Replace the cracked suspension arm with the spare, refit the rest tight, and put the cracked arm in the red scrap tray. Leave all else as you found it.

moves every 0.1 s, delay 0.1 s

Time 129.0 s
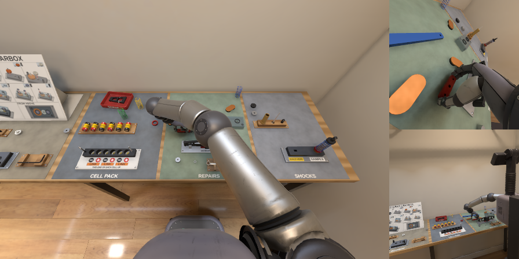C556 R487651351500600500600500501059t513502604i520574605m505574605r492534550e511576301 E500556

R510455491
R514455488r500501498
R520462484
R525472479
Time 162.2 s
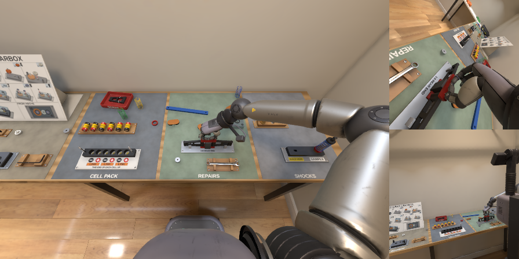C556 R514639331500600500400500500002t514528590i515547592m505538552r492536547e584560289 E500556

R499499499500456500500t500496500i499504500
R499499499500439500500t500499500i499505500m500500501r500500501
R498499499499432500500m500499505r500499504
R498499498499430500500m500499507r500499505
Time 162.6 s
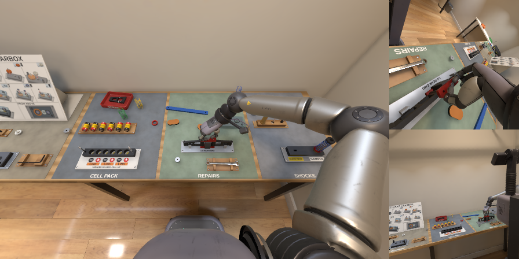C556 R514639331501600501408501461008t514525590i515551592m505538552r492535547e580564294 E500556

R498499497499430500500t500500501m500499507r500499505
R499498497500430500500m500500505r500500505
R499498498500430500500m500500503
R499498498500430500500
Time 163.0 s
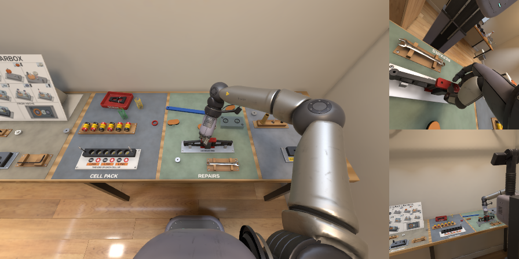C556 R514639330500600501464501407007t514525590i515554592m505536560r492534553e565568303 E500556

R500499498499430499500m500500501
R500499498500430499500m500500501
R501499499500430499500
R501499499500430499500
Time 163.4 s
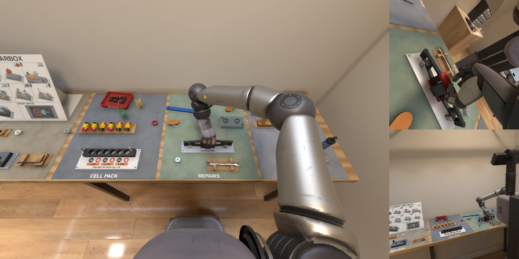C556 R514639330500600501543501410007t514525591i515554592m505536562r492534555e553567306 E500556

R501499499500430499500
R500499500500430499500
R500499500500430499500
R500499500500430499500
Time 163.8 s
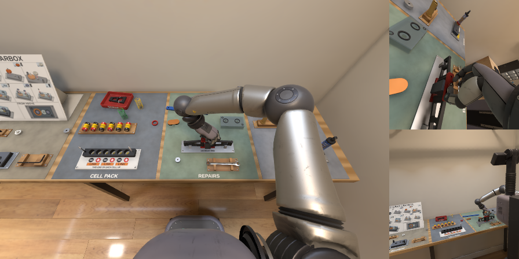C556 R515639330500600501595500470007t514525591i515554592m505536562r492534555e549561306 E500556

R500499500499430499500
R500499500499430500500
R500499500499430500500
R499499500500430500500e540483482
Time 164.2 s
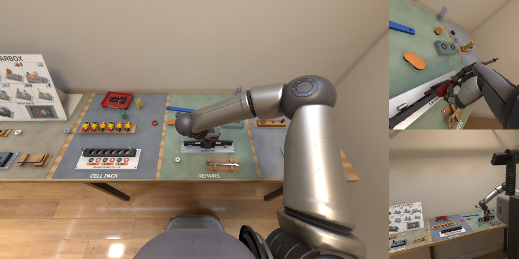C556 R515639331500600500587500549007t514525591i515554592m505536562r492534555e554553303 E500556

R499499499500430500500
R498499499500430500500
R498499499501429500500
R498499500501429500500e539491473
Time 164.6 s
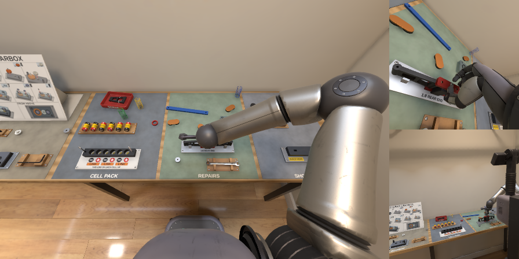C556 R515638331500600499525501597007t514525591i515554592m505536562r492534555e568548297 E500556

R498499499501429500500
R498499499500430500500
R497499500501430500500
R497498500501430500500
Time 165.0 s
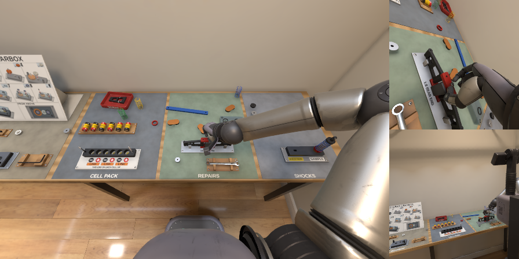C556 R514639331500600500446500584007t514525591i515554592m505536562r492534555e576543289 E500556

R498498500500430500500
R499498498499429500500
R499499497498429499500e462508521
R499500496498430499500
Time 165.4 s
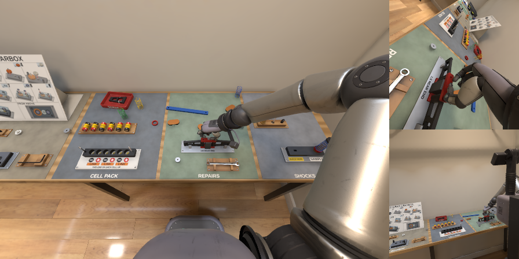C556 R514638332500600502402500519007t514525591i515554592m505536562r492534555e564537292 E500556

R499499496499430499500e464520522
R499499496499430500500e463522520
R499499497499434500500
R499500498499453500500
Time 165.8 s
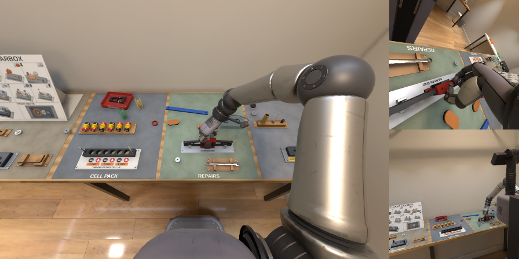C556 R514639331500600501419501441007t514525591i515554592m505536562r492534555e552543299 E500556

R499502498499475499500
hold
hold
hold
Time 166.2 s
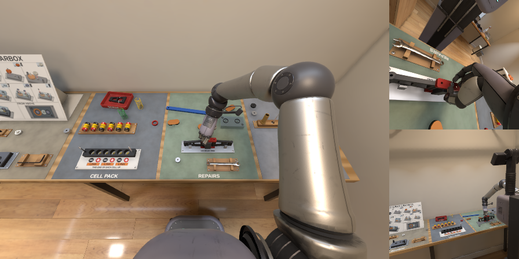C556 R514639331500600500450500414007t514525591i515554592m505536562r492534555e546547302 E500556

R499500499500500500500
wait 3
Rt501504500i501494500
hold
hold
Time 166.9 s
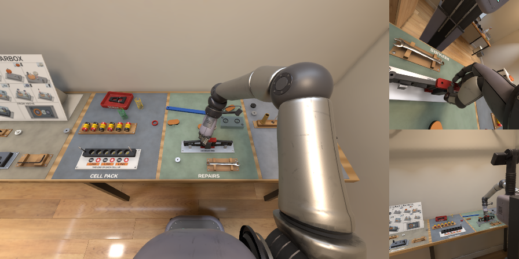C556 R514639331500600500450500413005t514527591i515551592m505536562r492534555e546547302 E500556

Rt500498499i500498499
Rt500500498i500498498
Rt501503497i501496497m500500498r500500498
Rt501506497i501495497m500500497
Rr500500497
Rt500505499i501494498m500500497
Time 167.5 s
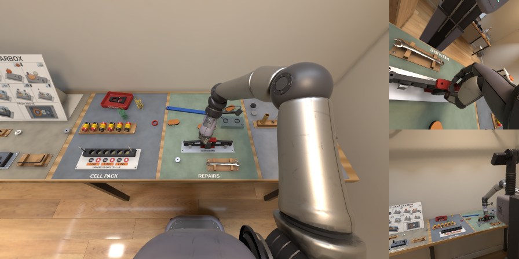C556 R514639331500600500450500413002t515528589i516547591m506536561r492534554e546547302 E500556

R500498500m500500497r500500498
R500498500500512500500r500500498
R500499500500533501500t501506498i501493497m500500497r500500498
R500499501500553501500i501493496r500500498
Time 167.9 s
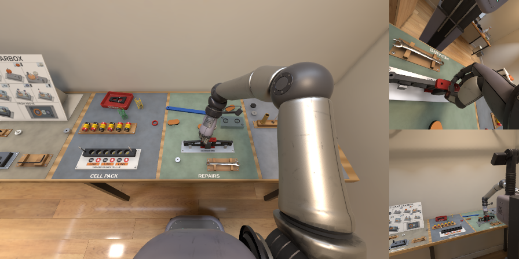C556 R514639331500600500448500415001t515528590i516547592m506537557r492534551e546547302 E500556

R500499501500565500500
R500499500500569500500m500500498r500501498e533477480
R500499500500570500500
R501499500500570500500
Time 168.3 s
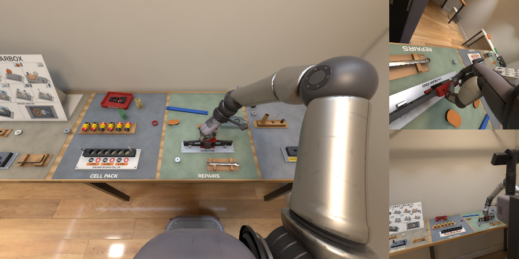C556 R513639331500600500406500465000t515529590i516546592m506537555r492534549e556541297 E500556

R501499500500570500500
R501499500500570500500m500501499r500501499
R501499499499570500500
R501499498499570500500e541535493
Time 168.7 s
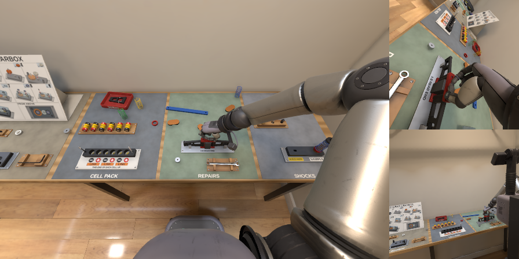C556 R514640332500600500410499545001t515528590i516546592m506537554r492535548e569538291 E500556

R501499498500570500500
R501498499500570499500
R501498499501570499500
R501498499501570499500e464514527
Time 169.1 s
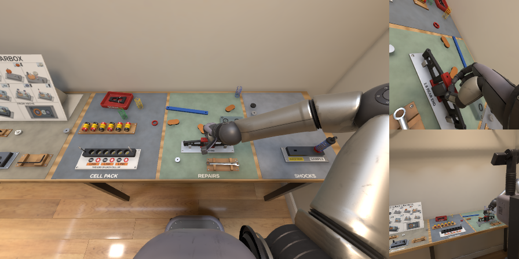C556 R514639331499600499471501596001t514529590i516546592m506538553r492536547e577548291 E500556

R500499499501570499500
R500499498501570499500
R500499498501570499500
R499498498501570499500
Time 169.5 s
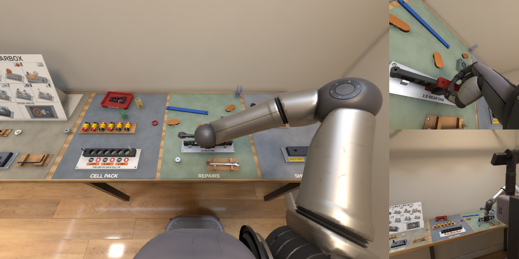C556 R515639331499600499549501587001t515528590i516546592m506538553r492536547e565552300 E500556

R499498498500570499500e470521514
R499498498500570499500
R499499498500570500500
R498499497500570500500e484516506
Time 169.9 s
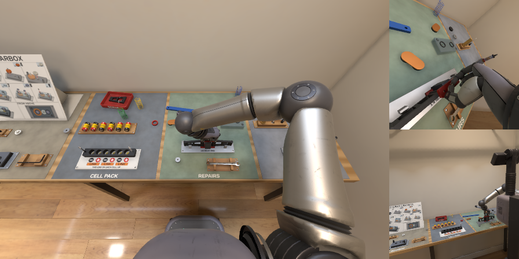C556 R515639331499600500597501524001t515528590i516546592m506538553r492536547e554559305 E500556

R498499498500570500500
R498498498500570499500
R498498499500570500500
R498498499500570500500
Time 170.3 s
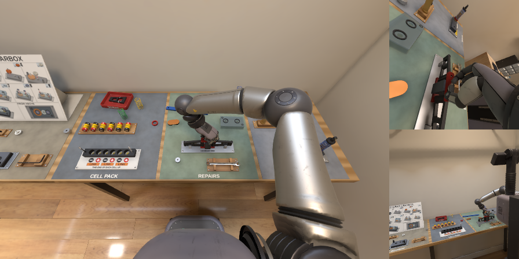C556 R514640330499600500584501445001t515528590i516546592m506538553r492536547e550565306 E500556

R498498499500570500500
R498499500499570500500
R498499500499570500500
R498498500499570500500
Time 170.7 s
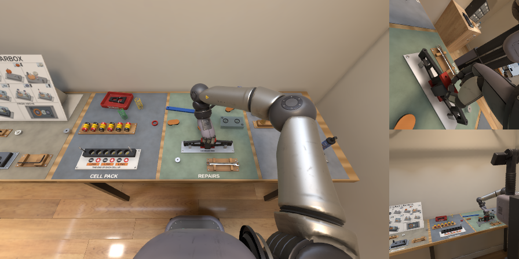C556 R514640330499600501518501402001t515528590i516546592m506538553r492536547e556569305 E500556

R498498501499570500500
R499498501500570500500
R499498501500570500500t500505498
R499498501500570500500t501506498i502493495
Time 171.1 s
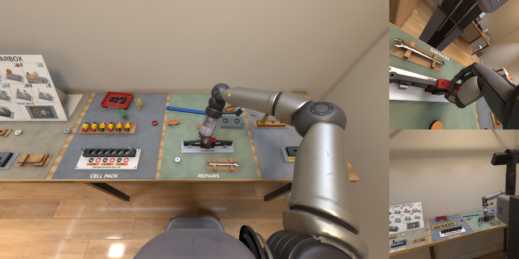C556 R514640331500600500441500419001t515529590i516546592m506538553r492536547e570569300 E500556

R500499501500571501500
R500498500500558501500
R499498499500536502500e519492483
R499498499500516501500
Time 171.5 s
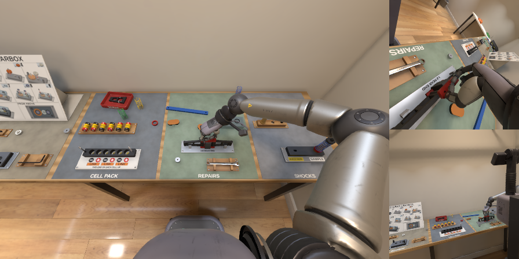C556 R514640331501600500401501485000t514529590i518547592m506538553r492536547e584564291 E500556

Rt501504499i499493496
R499498499500501500500t501502500i499495497
Rt501501500i499496497m500500501r500500501
Rt502502499i501495496m500500502
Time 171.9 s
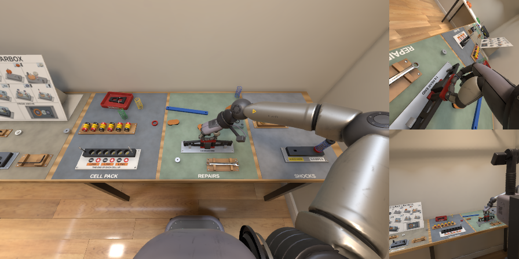C556 R514640331500600500400500500001t514529590i516547592m506538553r492536547e586563289 E500556

Rt501501500i501497498
R499497500t500501500i500499500m500500499
R499496500t499499500i500501500r500500499
R499496500t499498500i499502500
R499496500500496500500t500496500i500504499
